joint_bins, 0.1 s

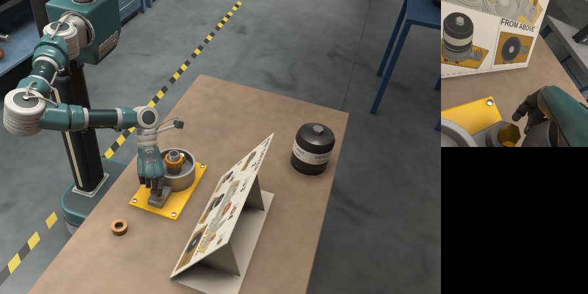R joints 84 75 -103 117 -137 83 -72, 470 -370 85, -1 0 -100, 56 -83 -1, 28, tips 15 17 124, 15 77 126, 7 43 71, -10 41 61, -22 39 55. Torso joints 653. Base. Camera 875 -1130 1053, -20 71 -68, 95 32 6

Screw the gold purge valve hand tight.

127 138 128 129 128 102 94 76 128 128 128 128 128 128 128 128 129 128 128 128 128 128 128 128 128 128 128
